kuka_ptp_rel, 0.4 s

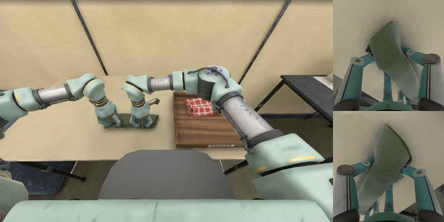R joints 89 -6 -100 81 -119 96 59, 447 124 22, 0 0 -100, -100 2 0, 50, tips 0 -44 147, 14 18 144, -26 18 145. L joints 85 56 -95 111 -126 99 25, 450 293 21, 0 -1 -100, 100 -1 0, 49, tips 0 44 147, 16 -15 144, -26 -19 145. Torso joints 277. Base. Head 0 50. Camera 102 2 528, 64 0 -77, 0 -100 0

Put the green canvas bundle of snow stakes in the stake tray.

R: PTP_REL {A1 3.81, A2 0.29, A3 1.84, A4 1.02, A5 2.25, A6 2.59, A7 -0.92}
R: GRIP(25.8)
R: SET_thumb({thumb_x 0.0, thumb_y 1.1, thumb_z -0.5})
L: PTP_REL {A1 4.52, A2 0.54, A3 0.78, A4 1.05, A5 1.87, A6 4.46, A7 -1.93}
L: GRIP(23.1)
L: SET_thumb({thumb_x 0.0, thumb_y -1.0, thumb_z 0.4})
L: SET_index({index_x -1.0, index_y 0.5, index_z -0.5})
